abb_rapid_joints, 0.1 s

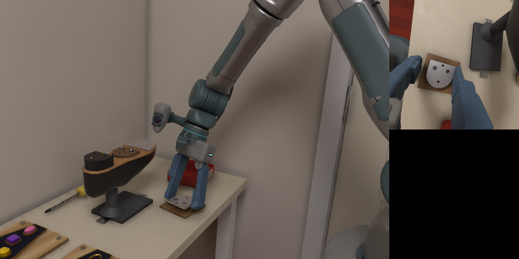R joints 8 29 117 40 37 52, 534 23 29, 13 37 -92, 99 -8 10, 65. Torso joints 82. Camera 50 686 438, 52 -80 -28, -83 -55 4
MoveAbsJ [8.2,28.7,116.6,39.7,36.9,52.5], vmax, fine, tool0;
g_MoveTo 65.4;
Set_torso [81.9];

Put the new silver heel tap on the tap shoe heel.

MoveAbsJ [8.2,28.8,116.6,39.7,37.0,52.6], vmax, fine, tool0;
g_MoveTo 25.7;
